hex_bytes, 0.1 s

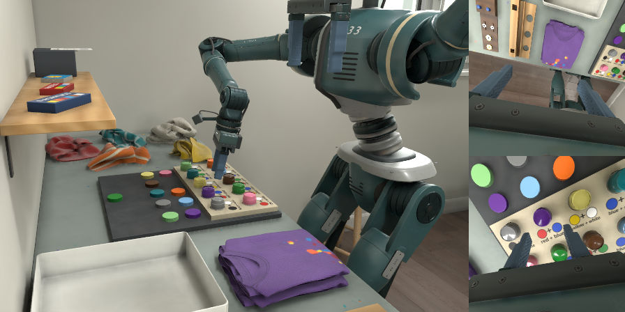R -39 390 1116, -21 98 -3, -16 0 99, 55. L 128 51 693, 0 100 0, -36 0 93, 110. Base. Camera 1213, 1 30 96, 100 -2 0

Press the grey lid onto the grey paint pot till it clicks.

9077C8859800798803808800800800800800800000800800800
